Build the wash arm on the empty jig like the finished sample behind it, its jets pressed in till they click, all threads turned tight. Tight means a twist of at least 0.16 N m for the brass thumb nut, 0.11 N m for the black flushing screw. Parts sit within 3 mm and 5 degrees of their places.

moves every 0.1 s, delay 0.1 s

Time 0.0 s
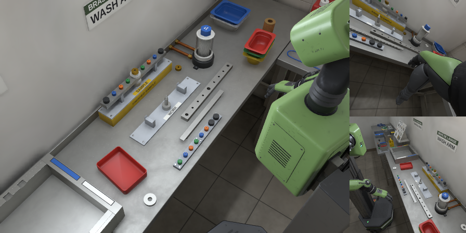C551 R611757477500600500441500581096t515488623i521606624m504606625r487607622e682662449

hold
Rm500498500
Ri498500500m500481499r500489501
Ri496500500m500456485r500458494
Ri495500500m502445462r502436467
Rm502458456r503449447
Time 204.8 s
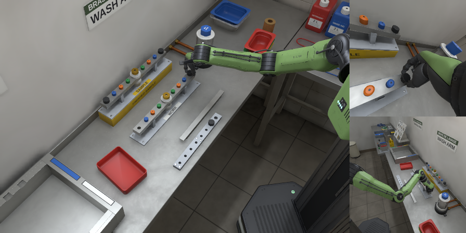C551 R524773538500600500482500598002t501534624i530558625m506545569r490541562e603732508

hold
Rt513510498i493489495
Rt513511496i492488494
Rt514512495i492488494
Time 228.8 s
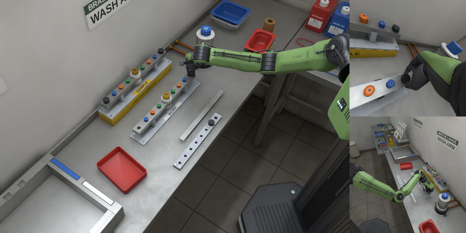C551 R524773538500600500482500598009t506529624i520561625m506545569r490541562e603732508

Rt511499501i496503501
Rt511497501i497506501
Rt510495500i498507500
Rt501497499i502504499
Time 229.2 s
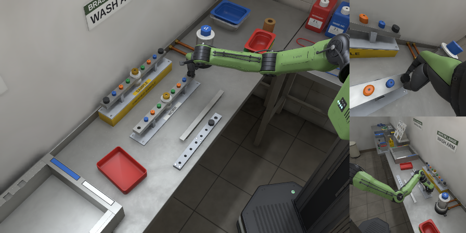C551 R524773538500600500481500598014t512526625i515565626m506545569r490541562e603732508

Rt492500500i509501500
Rt485504500i515496500
Rt484508500i515492500
Rt491509500i508491500
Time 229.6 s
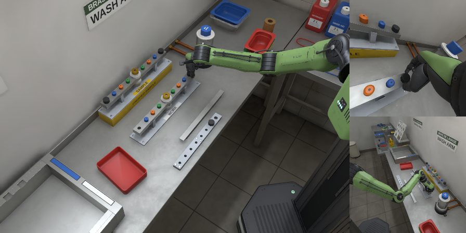C551 R524773538500600500482500598017t508524625i524568626m506545569r490541562e603732508

Rt501511499i499489498
Rt510514498i493486496
Rt512514498i492486495
Rt513509499i493489496
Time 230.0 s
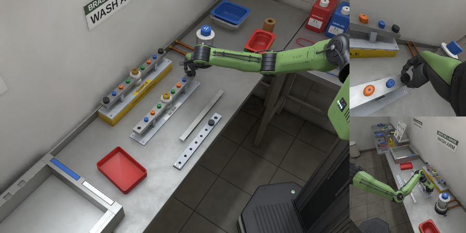C551 R524773538500600500482500598003t501534624i531558625m506545569r490541562e603732508

Ri493489496
Rt513509498i492489495
Rt514510497i492489495
Rt516511497i492489495
Rt517512496i493489495
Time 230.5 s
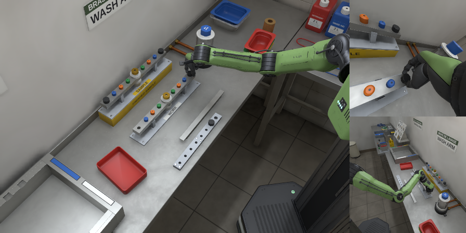C551 R524773538500600500482500598005t501532624i526559625m506545569r490541562e603732508

Rt519513496i494489495
hold
Ri497489496
Rt516511499i497494498
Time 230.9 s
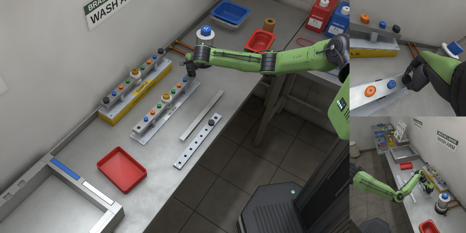C551 R523774538500600500481500598008t500529622i519559624m506545569r490541562e603732508

Rt517501501i497503500
Rt517495502i497510501
hold
Rt506497500
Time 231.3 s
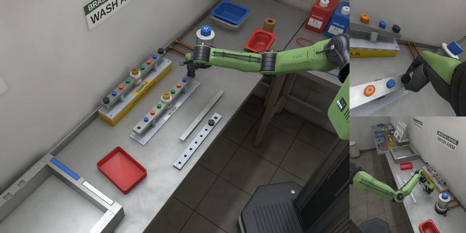C551 R524773538500600500481500598014t510526624i516565625m506545569r490541562e603732508

Ri500501500
Rt499499500i501500500
Rt500501500i500501500
Rt499500500m500499503r500500501
Rr500499504
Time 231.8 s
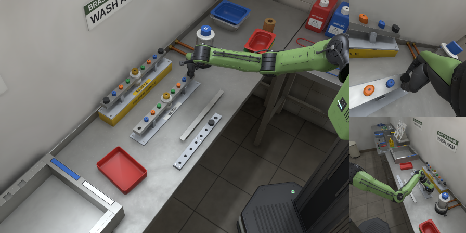C551 R524773538500600500482500598019t516523624i516569625m506545569r490541562e603732508

hold
R500500500500499499500m500500502
R499500499501496498500
R499500499501493497500m500500502
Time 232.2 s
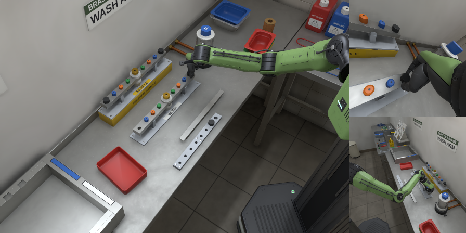C551 R524773538500600500481500598019t515523624i515570625m507544572r490540566e603732508

R499500499501492496500
R499500499501492496500m500499501
R499500499501493496500
R500500499501495497500
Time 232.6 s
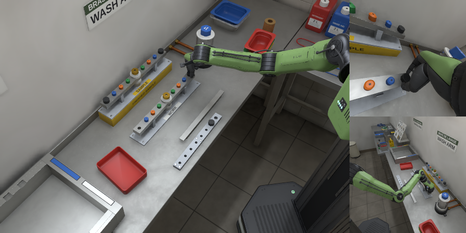C551 R523773538506600502471500596019t515523624i515570625m507544574r490540566e603732508

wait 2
R500500500500500500500
hold
Rt500504500i500495500
hold
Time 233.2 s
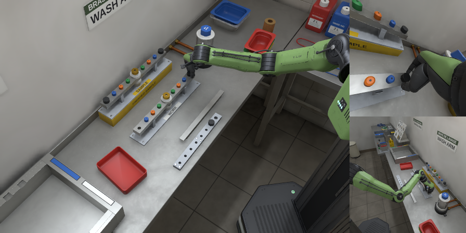C551 R524773538508600503466500594018t515523624i515570625m507543574r490540566e603732508

Ri500495500
Rt499499500i500494500
Ri500494500
R500500500t500503500i500496499
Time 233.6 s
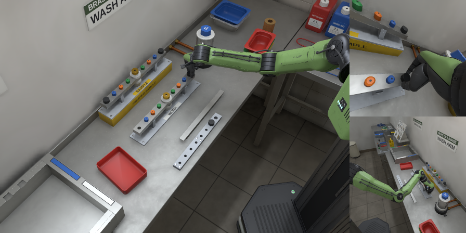C551 R523773538508600503466500594014t515526624i515566626m507543574r490540566e602732508

Rt501513497i502490496m500500498r500500498
Rt502521495i503484494m500500497r500500497
R500500499500502501500t502521494i503482494m500500497
R500499500499505503500t502520494i503481494m500500497r500500497
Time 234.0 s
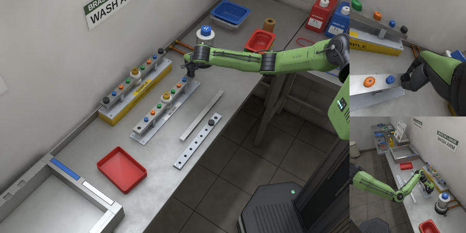C551 R524773538508600503466500594012t515527624i515564625m507543572r490540564e603732508

R500499500499508504500m500500497r500500497
R501500500498510505500i503481493m500500497
R501500500499510506500m500500497r500500497
R501500500499510506500
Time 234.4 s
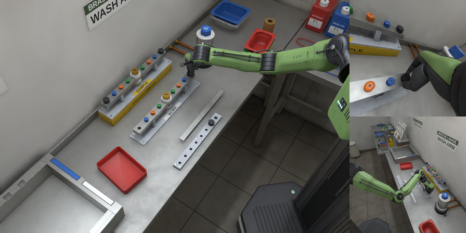C551 R523773538503600501477500597011t514527624i516564625m507543569r490540561e603732508

R501499500499510506500t506520494m500500497r500501497
R502500500499510507500
R502500500499510507500t508520494m500500497r500501498
R502499500500509508500
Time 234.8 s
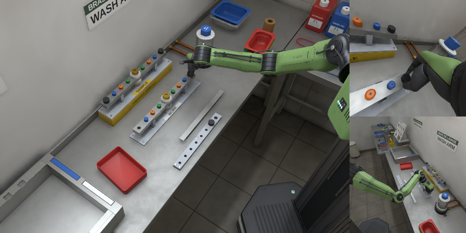C551 R524773538493600499491500600011t511527624i516563625m507544565r490541557e604732508

R502500500500508508500
R501500500500507508500t511520494i502483494m500501499r500502499
R501500500500505507500
Rt513520494
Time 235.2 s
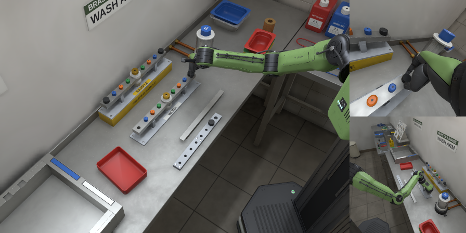C551 R524773537481598500503500600010t509528623i516563625m507544563r490542556e607733509

R501499500500502501500
Rt515520494
hold
Rt510513497i501488496
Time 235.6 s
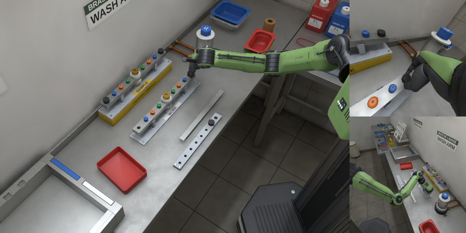C551 R524773537478598501505500600011t509528623i516563625m507544563r490543555e608734509

Rt502503499i500497499
R500500501t500499500i500501500
Rt500498500i500502500
Rt501497500i500503500
Rt501497500i500503500
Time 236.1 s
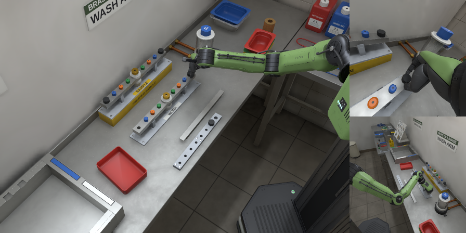C551 R524773538478598501505500600014t508525623i516565625m507544563r490543555e607733509

hold
Rt502500500i500502500m500499504r500498503
Rt504500501i499502500m500499507r500499505
Rt505500501m500498507r500499505
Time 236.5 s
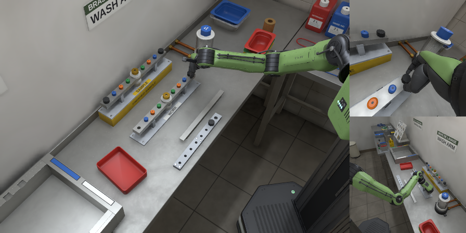C551 R524773538478598501506500600018t510523623i516568625m507544565r490542557e607733509

Rm499500506r500499506
Rm499500504r500499505
Rr500499504
R500499499t501496500i500505500m500501502
